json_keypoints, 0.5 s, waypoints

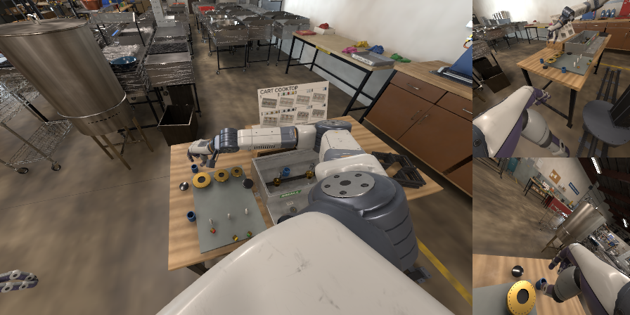R 560 -200 1002, 23 13 -96, 83 48 27, 17, tips 15 24 125, 16 69 125, 6 44 75, -10 40 66, -22 39 60. L 443 391 1011, -44 -24 -87, -47 88 0, 96, tips 15 12 123, 21 -106 124, 4 -106 125, -13 -107 122, -28 -104 102. Base. Head -40 48. Camera 112 -50 1529, 51 -42 -75, -64 -77 0
{"right": {"points": [532.5, -216.0, 1117.3, 544.5, -209.2, 996.7, 575.7, -191.2, 1006.6], "thumb": [15.1, 23.9, 124.6], "index": [15.6, 68.9, 125.0], "middle": [6.2, 43.5, 74.5], "ring": [-9.9, 40.0, 66.4], "little": [-21.5, 39.0, 59.9]}, "left": {"points": [495.3, 419.2, 1115.3, 415.5, 442.1, 1011.1, 470.3, 339.9, 1011.2], "thumb": [15.1, 12.0, 123.1], "index": [21.1, -105.7, 124.2], "middle": [4.0, -106.2, 125.3], "ring": [-12.5, -106.9, 121.6], "little": [-28.1, -104.4, 102.2]}, "base": [0.0, 0.0, 0.000], "head": [-0.693, 0.845]}

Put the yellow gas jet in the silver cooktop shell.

{"right": {"points": [531.1, -216.3, 1118.0, 543.4, -209.5, 997.4, 574.6, -191.5, 1007.4], "thumb": [15.2, 23.8, 124.6], "index": [15.6, 69.6, 125.6], "middle": [6.1, 43.5, 74.6], "ring": [-9.9, 40.0, 66.5], "little": [-21.3, 39.0, 60.0]}, "left": {"points": [494.3, 418.8, 1116.0, 414.4, 441.8, 1011.8, 469.2, 339.6, 1011.7]}, "base": [-63.6, -135.3, 0.210]}
